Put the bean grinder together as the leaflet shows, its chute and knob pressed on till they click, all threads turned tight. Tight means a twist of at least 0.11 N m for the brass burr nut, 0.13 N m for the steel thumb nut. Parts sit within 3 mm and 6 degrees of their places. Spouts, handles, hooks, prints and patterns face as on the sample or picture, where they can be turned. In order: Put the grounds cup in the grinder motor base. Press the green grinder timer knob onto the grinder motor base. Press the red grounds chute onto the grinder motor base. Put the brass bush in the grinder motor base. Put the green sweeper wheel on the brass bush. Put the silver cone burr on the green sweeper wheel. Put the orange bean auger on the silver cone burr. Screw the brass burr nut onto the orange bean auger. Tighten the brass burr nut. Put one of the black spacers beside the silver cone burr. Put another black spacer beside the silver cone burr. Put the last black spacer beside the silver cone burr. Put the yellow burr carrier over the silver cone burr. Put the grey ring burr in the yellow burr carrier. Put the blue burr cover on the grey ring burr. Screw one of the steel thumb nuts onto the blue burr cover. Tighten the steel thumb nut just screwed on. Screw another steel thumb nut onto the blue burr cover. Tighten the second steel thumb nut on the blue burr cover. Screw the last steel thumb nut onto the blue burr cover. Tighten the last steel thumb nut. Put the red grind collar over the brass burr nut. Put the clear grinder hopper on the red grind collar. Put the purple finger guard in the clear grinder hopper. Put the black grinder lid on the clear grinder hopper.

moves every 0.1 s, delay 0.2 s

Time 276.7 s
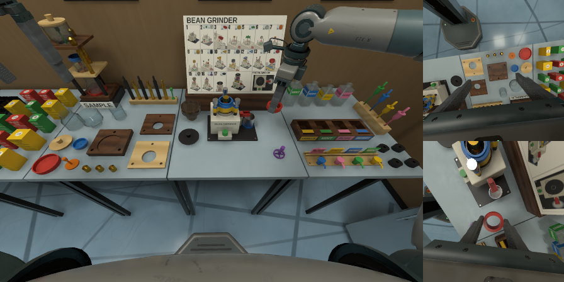C552 R558598370500600500555500584057e627528315 L396551336500600500400500499128e346517276

R434467512501497501500
R434468512501497500500
R434471513501497500500
R439482512
R448496510
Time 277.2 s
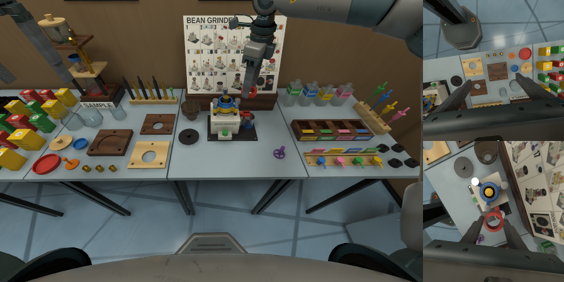C552 R532586376500600500551500586057e605520327 L396551336500600500400500499128e346517276

R464510506
R480517503500499501500
R492515501
hold
hold
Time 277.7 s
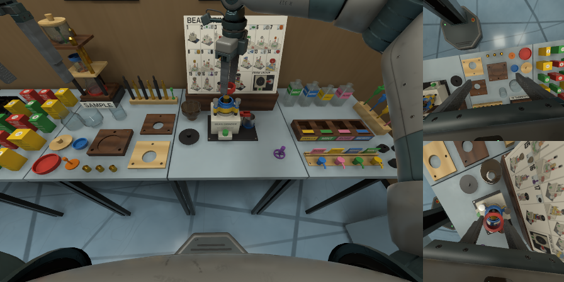C552 R515586379500600500550500587057e588519334 L396551336500600500400500499128e347517276

hold
hold
hold
R502505499e497500501
R502511500500500499500e497504502
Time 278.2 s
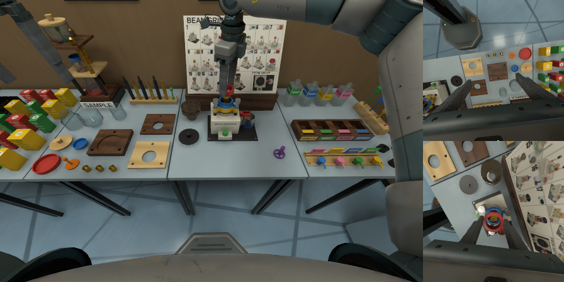C552 R514588379499600500549500587057e587520334 L396551336500600500400500499128e346517276

R502518500e497508503
R501521499
R501520499
R501515499
R502512499
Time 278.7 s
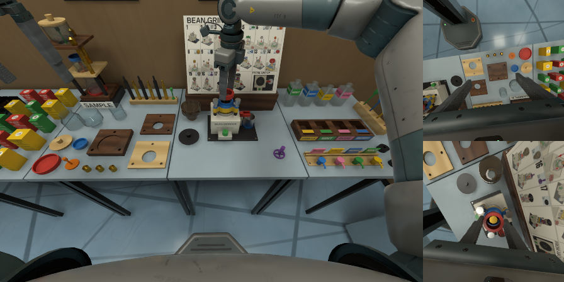C552 R514594380500600500549500587057e587523335 L396551336500600500400500499128e346517276

R501509499
R501506499
R501503499
hold
hold
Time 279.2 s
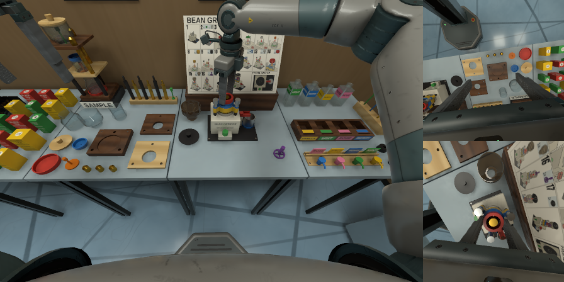C552 R514598380500600500549500587057e587525336 L396551336500600500400500499128e346517276

R501501499500500500510
R501501499500500500508
R501500499
hold
R501494498
R501486498
